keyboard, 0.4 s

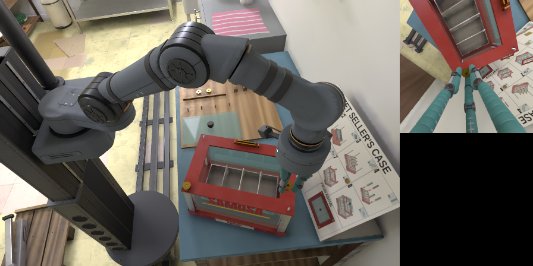R 167 629 316, -1 100 1, -1 -1 100, 22. Base. Camera 875, -8 77 63, 99 10 0

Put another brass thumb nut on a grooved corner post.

> x22 B -1 -50 0.0
